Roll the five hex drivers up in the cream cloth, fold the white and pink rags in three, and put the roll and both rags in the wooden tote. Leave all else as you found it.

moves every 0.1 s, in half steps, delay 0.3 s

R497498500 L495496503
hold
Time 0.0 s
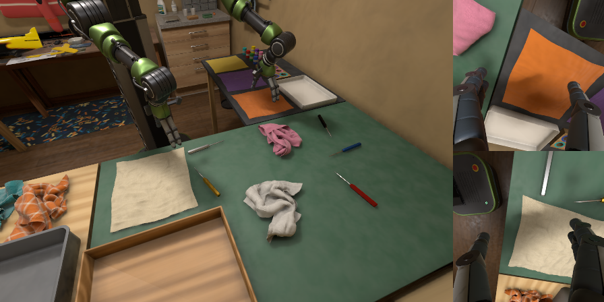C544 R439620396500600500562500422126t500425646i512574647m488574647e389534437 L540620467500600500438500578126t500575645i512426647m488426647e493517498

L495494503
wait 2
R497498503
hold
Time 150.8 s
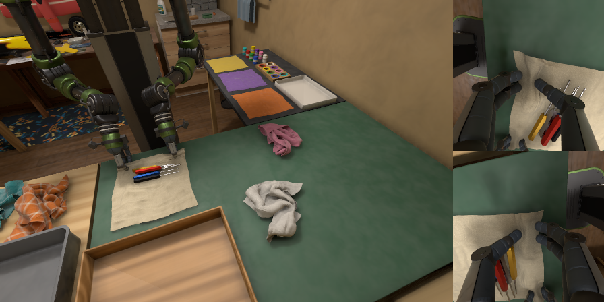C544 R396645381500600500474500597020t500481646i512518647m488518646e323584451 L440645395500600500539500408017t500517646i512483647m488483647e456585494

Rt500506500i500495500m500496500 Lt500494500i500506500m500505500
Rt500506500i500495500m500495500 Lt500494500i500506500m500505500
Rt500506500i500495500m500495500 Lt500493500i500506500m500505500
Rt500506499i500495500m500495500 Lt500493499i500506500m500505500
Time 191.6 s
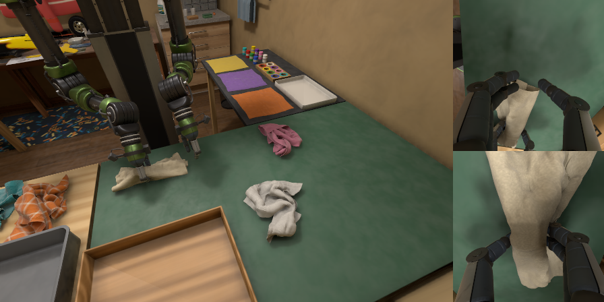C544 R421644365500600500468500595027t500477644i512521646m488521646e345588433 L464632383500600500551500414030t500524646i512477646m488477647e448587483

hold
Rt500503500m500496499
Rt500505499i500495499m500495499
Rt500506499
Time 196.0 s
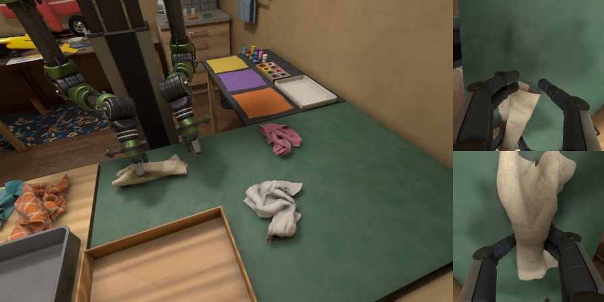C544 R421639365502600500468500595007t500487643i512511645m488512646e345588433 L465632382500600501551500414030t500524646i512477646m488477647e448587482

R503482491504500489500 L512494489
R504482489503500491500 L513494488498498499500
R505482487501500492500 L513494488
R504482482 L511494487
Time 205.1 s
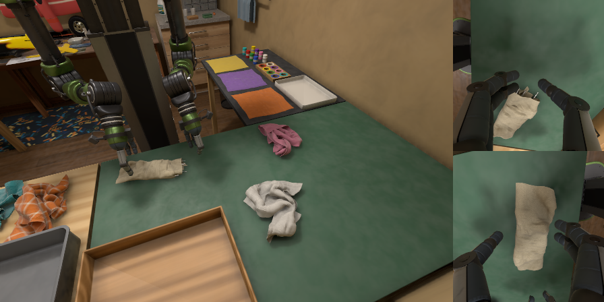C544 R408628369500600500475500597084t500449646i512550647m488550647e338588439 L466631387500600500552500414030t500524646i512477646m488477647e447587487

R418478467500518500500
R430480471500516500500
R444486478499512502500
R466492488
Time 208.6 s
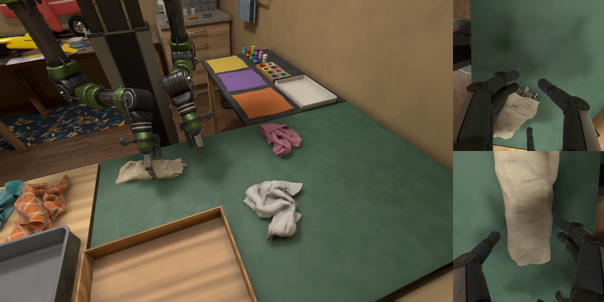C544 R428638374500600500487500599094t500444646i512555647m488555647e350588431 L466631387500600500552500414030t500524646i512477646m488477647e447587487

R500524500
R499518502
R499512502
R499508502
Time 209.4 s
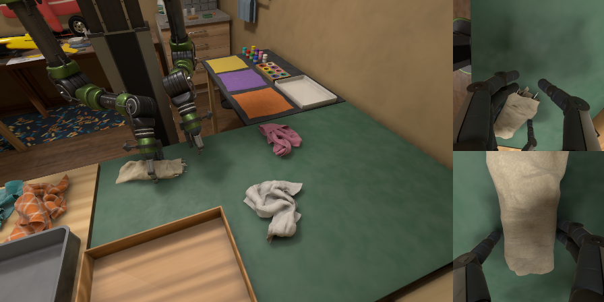C544 R428644373500600500487500599094t500444646i512555647m488555647e350588431 L466631387500600500552500414030t500524646i512477646m488477647e447587487

R499500502t500505500m500495500
Ri500496500m500495500
Rt500505500i500495500m500495500
Rt500505500i500495500m500495500
Rt500505500i500495500m500495500
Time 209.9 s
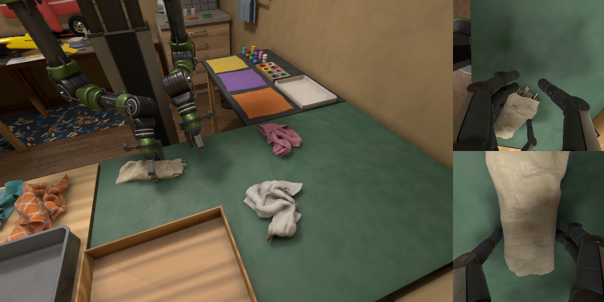C544 R428644373500600500487500599087t500447646i512552647m488551647e350588431 L466631387500600500552500414030t500524646i512477646m488477647e447587487

Rt500505500i500495500m500495500
Rt500505500i500495500m500495500
Rt500505500i500495500m500495500
Rt500505500i500495500m500495500
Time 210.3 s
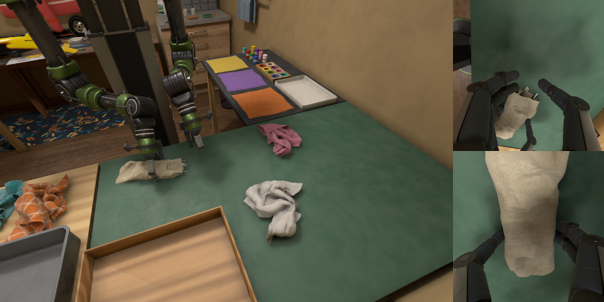C544 R429644373500600500487500599077t500452646i512547647m488546646e350588431 L466631387500600500552500414030t500524646i512477646m488477647e447587487

Rt500505500i500495500m500495500
Rt500505500i500495500m500495500
Rt500505500i500495500m500495500
Rt500505500i500495500m500495500
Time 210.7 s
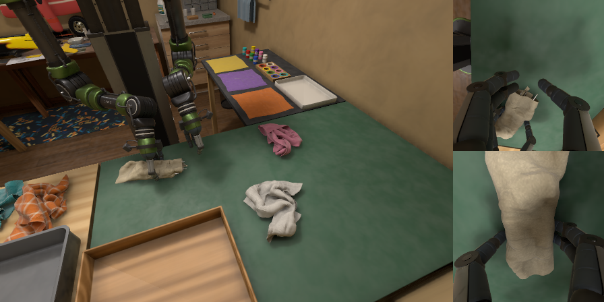C544 R429644373500600500487500599069t500456646i512543647m488542647e350588431 L466631387500600500552500414030t500524646i512477646m488477647e447587487

Rt500505500i500495500m500495500
Rt500505500i500495500m500495500
Rt500505500i500495500m500495500
Rt500505500i500495500m500495500
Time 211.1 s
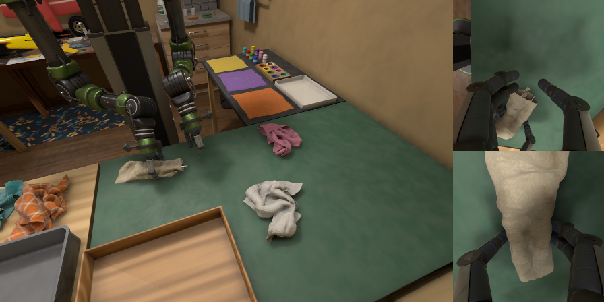C544 R429644373500600500487500599061t500461646i512539647m488538647e350588431 L466631387500600500552500414030t500524646i512477646m488477647e447587487

Rt500505500i500495500m500495500
Rt500505500i500495500m500495500
Rt500506500i500494500m500495500
Ri500494500m500495500
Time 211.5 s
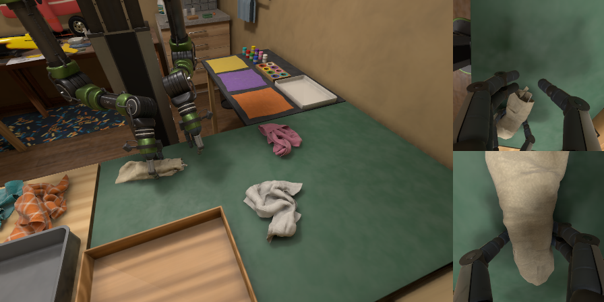C544 R429644373500600500487500599053t500464646i512536647m488533647e350588431 L466631387500600500552500414030t500524646i512477646m488477647e447587487

Rt500506500i500494500m500494500
Rt500506499i500494499
Rt500502499i500494499m500494499
Ri500494499m500494499
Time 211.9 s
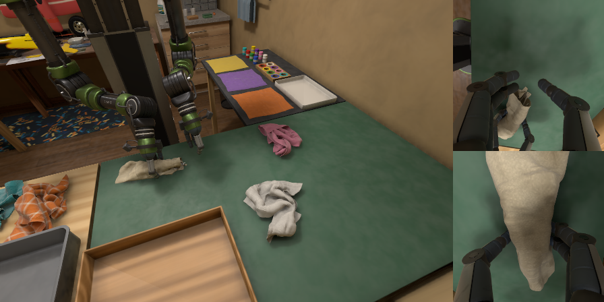C544 R429644373500600500487500599045t500468646i512531647m488529647e350588431 L466631387500600500552500414030t500524646i512477646m488477647e447587487

Rm500494500
Rt500501500i500494500m500494500
Rt500501500m500494500
Rt500501500i500494500m500493499
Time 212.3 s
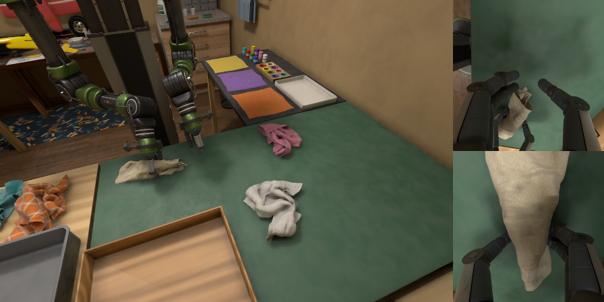C544 R429644373500600500487500599042t500468646i512528647m488526647e350588431 L466631387500600500552500414030t500524646i512477646m488477647e447587487

Ri500493499m500493499
Rt500501499i500493499m500493499
Ri500493499m500493499
Rt500501499i500493499m500493499
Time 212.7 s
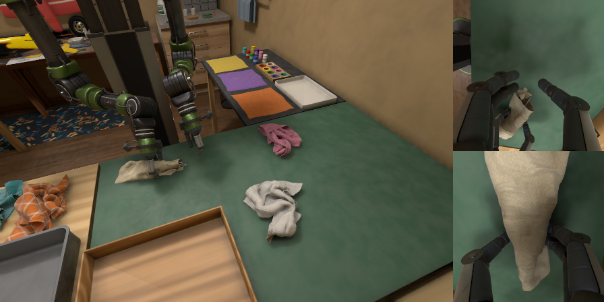C544 R429644374500600500487500599041t500466646i512526648m488522647e350588431 L466631387500600500552500414030t500524646i512477646m488477647e447587487

Rt500501500i500493499m500493499
Rt500501500i500493499
Rt500501500i500493499m500494499
Rt500501500i500493499m500494499
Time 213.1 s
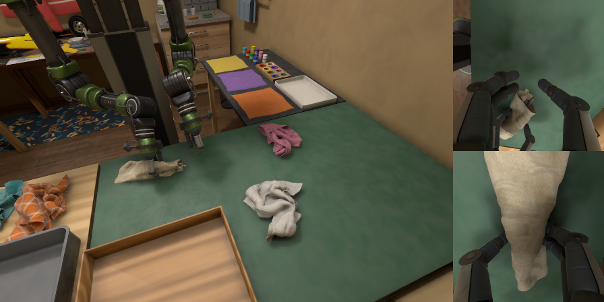C544 R429644373500600500487500599039t500464645i512522647m488518647e350588431 L466631387500600500552500414030t500524646i512477646m488477647e447587487

Rt500501500i500493499m500494499
Rt500501500i500493499m500494500
Rt500501500i500493499m500494500
Rt500500499i500498499m500493499
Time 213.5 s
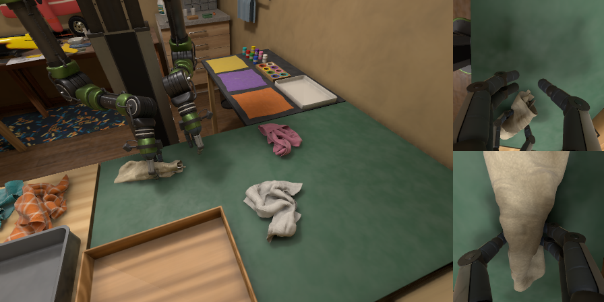C544 R429644373500600500487500599038t500461646i512519647m488514647e350588431 L466631387500600500552500414030t500524646i512477646m488477647e447587487

Rm500492499
Rt500501500m500492499
Rt500501500m500492499
Rt500505500i500496499m500495498
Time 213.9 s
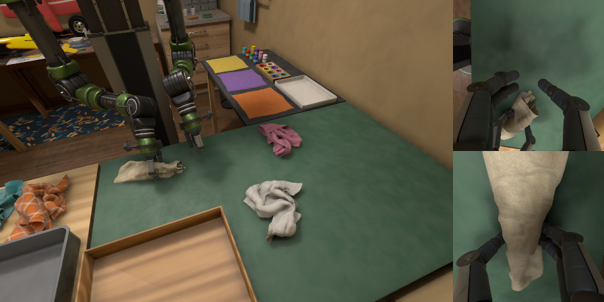C544 R429644374500600500487500599038t500459645i512517647m488511648e350588431 L466631387500600500552500414030t500524646i512477646m488477647e447587487

Rt500511499i500492498m500492496
Rt500517497i500488495m500488493
Rt500517497i500487496m500488494
Rt500516497i500488496m500488495
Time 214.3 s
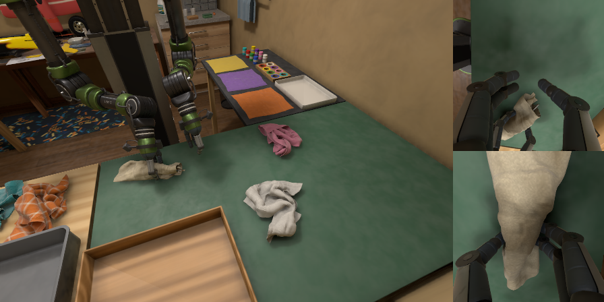C544 R429644373500600500487500599034t500459645i512516647m488507648e350588431 L466631387500600500552500414030t500524646i512477646m488477647e447587487

Rt500512498i500490497m500491497
Rt500511498i500490497m500491497
Ri500491498m500492498
Rt500506500i500494499m500495499
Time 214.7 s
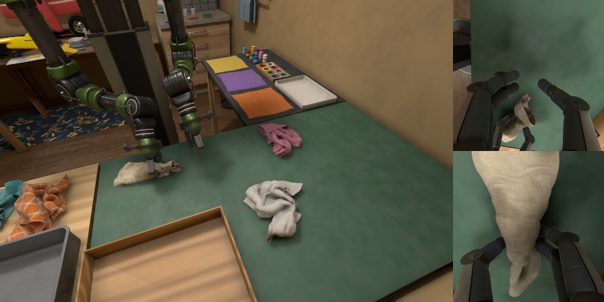C544 R429644373500600500487500599013t500472643i512507644m488497643e350588431 L466631387500600500552500414030t500524646i512477646m488477647e447587487

Rt500501501i500497500m500498500
Rt500500501m500500501
Rt500501500
Rt500503500i500496499m500499500
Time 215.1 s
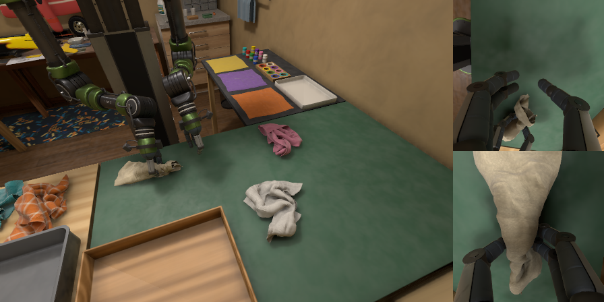C544 R429644373500600500487500599010t500473644i512505645m488496644e350588431 L466631387500600500552500414030t500524646i512477646m488477647e447586487

Rt500504499i500495499m500498499
Rt500505499i500495498m500497498
Rt500506498i500494497
Rt500507498i500493497m500496498
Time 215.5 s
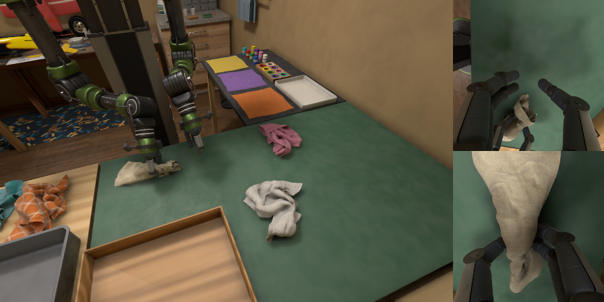C544 R429644373500600500487500599012t500472645i512505646m488496645e350588431 L466631387500600500552500414030t500524646i512477646m488477647e447587487

hold
Rt500504500i500496499m500499500
Rm500499499
hold
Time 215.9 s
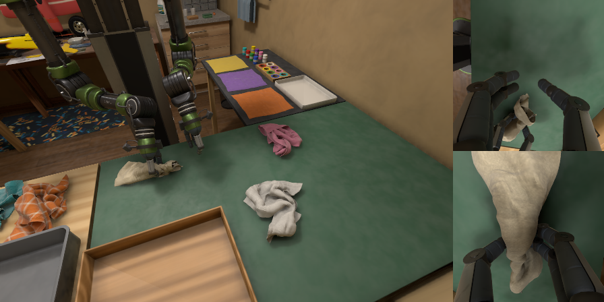C544 R429644373500600500487500599010t500473644i512504646m488496645e350588431 L466631387500600500552500414030t500524646i512477646m488477647e447587487

Rm500498499
Ri500495498
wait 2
R497496501
R497492501
R497484501
R499478502
R499472502500498500500t500504499
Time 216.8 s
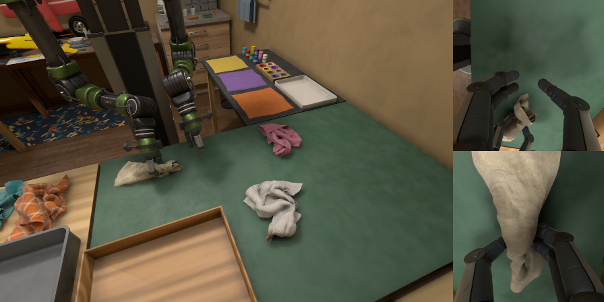C544 R429644373500600500487500599011t500473645i512505646m488497645e350588431 L466631387500600500552500414030t500524646i512477646m488477647e447587487

R499470504500496500500t500504499i500495498
R497464508500492500500t500505499i500494498m500498499
R496462511500490500500t500506498i500493497m500497498
R496460511500490500500t500507498i500492496m500496498
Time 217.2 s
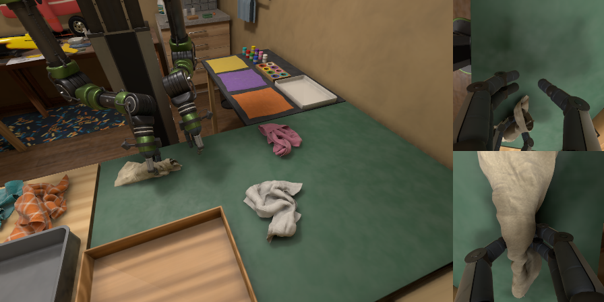C544 R428642373500600500487500599008t500474645i512504646m488496645e350588431 L466631387500600500552500414030t500524646i512477646m488477647e447587487

R496460511500490500500t500508498i500491496m500495498
R496460511500488500500t500509497i500490495m500495497
R495460513500488500500t500509497i500490495m500495497
R495460513500488500500
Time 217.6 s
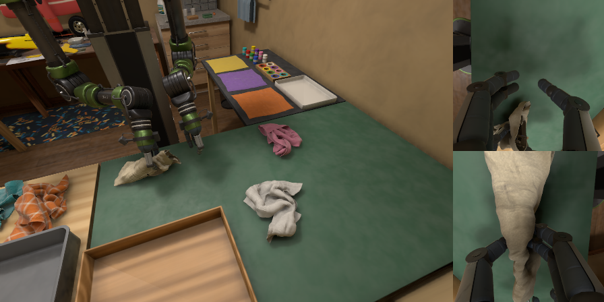C544 R428636375500600500482500598004t500477644i512503646m488495644e349588432 L466631387500600500552500414030t500524646i512477646m488477647e447587487

R493460513500490500500i500492496
R494466511500492500500
R497474509500492500500
R498482506t500507498
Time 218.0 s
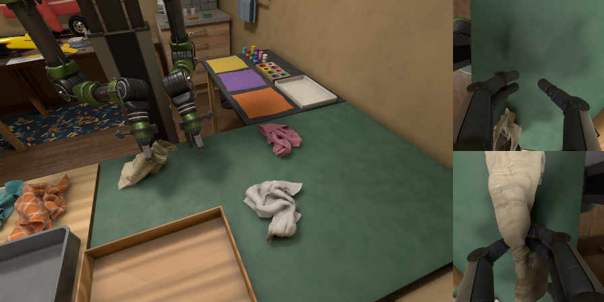C544 R427630376500600500476500597000t500480643i512500645m488494643e348588432 L466631387500600500552500414030t500524646i512477646m488477647e447587487

hold
hold
R499498502
hold
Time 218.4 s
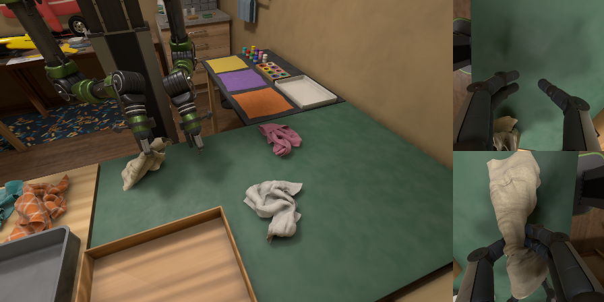C544 R427625378500600500471500596000t500481643i512496644m488494644e347588433 L466631387500600500552500414030t500524646i512477646m488477647e447587487

hold
hold
hold
hold
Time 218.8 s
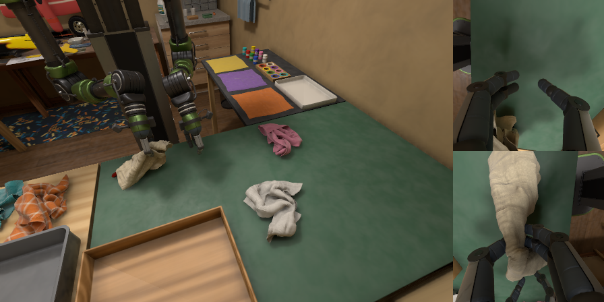C544 R427625378500600500471500596000t500481643i512496644m488494644e347588433 L466631387500600500552500414030t500524646i512477646m488477647e447587487

hold
L499498502
R502496501 L503496503
R506492502 L507492505
R510488501 L514488507
R515484501 L518484508
R516482502 L522482510
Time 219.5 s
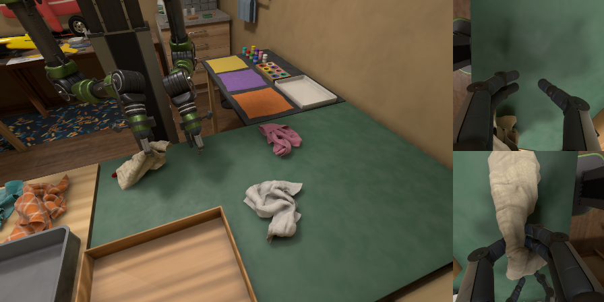C544 R427624378500600500471500596000t500481643i512496643m488494644e347588433 L466631387500600500552500414030t500524646i512477646m488477647e447587487

R516482502 L522482510
R518482502 L522482510
R519486500 L522482510
R521488501 L522480510
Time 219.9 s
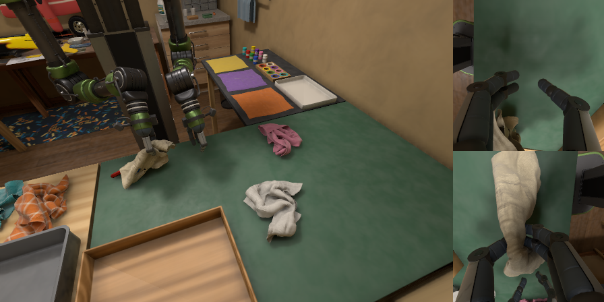C544 R430622378500600500471500596000t500481643i512496643m488494644e349588432 L470629388500600500552500414030t500524646i512477646m488477647e446586487

R523492500 L524480510
R525492500 L522480510
R525494502 L523482508
R522494503 L519484507
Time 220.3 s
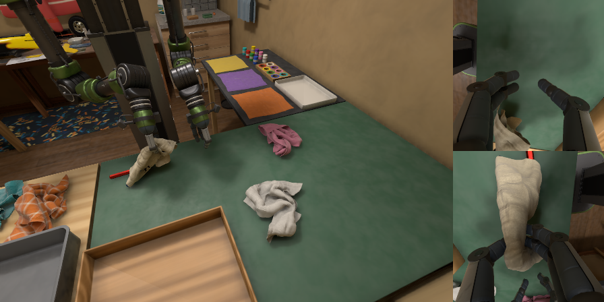C544 R433620378500600500471500596000t500481643i512496643m488494644e352588430 L473626390500600500552500414030t500524646i512477646m488477647e445586487

R516496502 L515488505
L509492505
R504498501
hold
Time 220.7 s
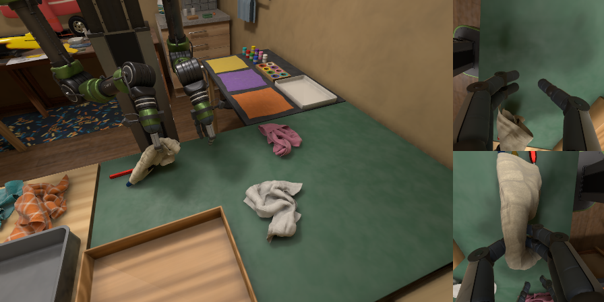C544 R437619378500600500471500596000t500481643i512496643m488494644e356587429 L477623391500600500552500414030t500524646i512477646m488477647e444586487

hold
hold
B500501500
B501509500
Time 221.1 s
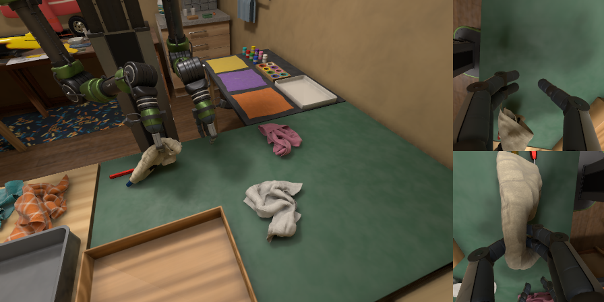C544 R438619378500600500471500596000t500481643i512496643m488494644e357587428 L478622391500600500552500414030t500524646i512477646m488477647e444587486

B502524500
B503538500
B504545500
B504543500
B503533500
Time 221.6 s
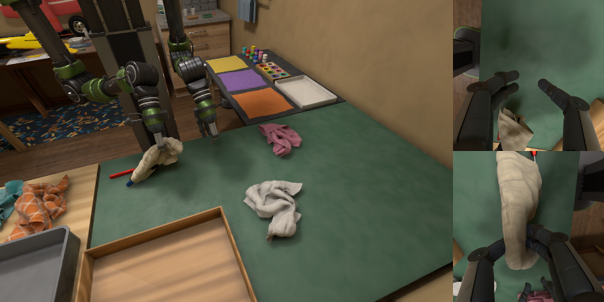C544 R441619378501600501471500596000t500481643i512496643m488494644e361587429 L481622392501600501552500414030t500524646i512477646m488477647e448587487

B502516500
hold
hold
R492498499
